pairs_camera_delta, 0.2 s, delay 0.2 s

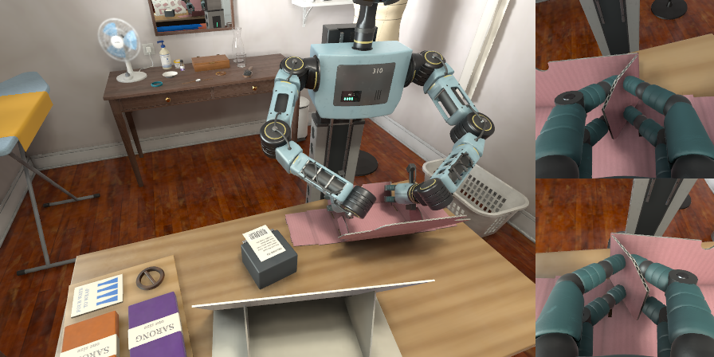R 228 70 1047, -6 3 100, 98 -20 6, 0, tips 19 -6 129, 19 8 130, -19 8 131, -19 -5 129. L 422 51 1066, -13 4 99, 99 2 13, 0, tips 19 5 130, 19 -8 132, -19 -8 131, -19 5 130. Base. Camera 1520, -2 -80 -60

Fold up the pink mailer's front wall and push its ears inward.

R: position x=-1 y=+1 z=-1 rotation rx=+1.2 ry=+5.6 rz=+1.1 thumb thumb_x=+0 thumb_y=+16 thumb_z=-8 index index_x=-1 index_y=-27 index_z=-17 middle middle_x=-1 middle_y=-34 middle_z=-26 ring ring_x=-1 ring_y=+25 ring_z=-14 | L: position x=+1 y=+0 z=-1 rotation rx=+0.2 ry=-5.7 rz=-0.8 thumb thumb_x=+0 thumb_y=-17 thumb_z=-9 index index_x=+0 index_y=+33 index_z=-23 middle middle_x=+0 middle_y=+34 middle_z=-27 ring ring_x=+0 ring_y=-28 ring_z=-16 | base forward=+0 left=+0 turn_left=+0.0
